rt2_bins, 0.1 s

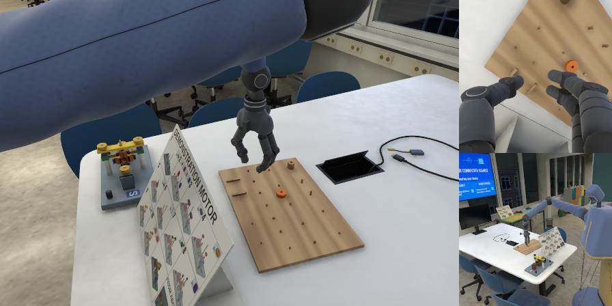R 812 -384 109, -1 -2 -100, -12 -99 2, 40, tips 0 -32 177, 15 30 178, -15 30 178. Base. Camera 123 -710 650, 71 42 -56, 51 -86 -1

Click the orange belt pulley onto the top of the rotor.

0 129 111 123 128 128 118 188 128 128 128 128 128 128 128 128 128 128 128 128
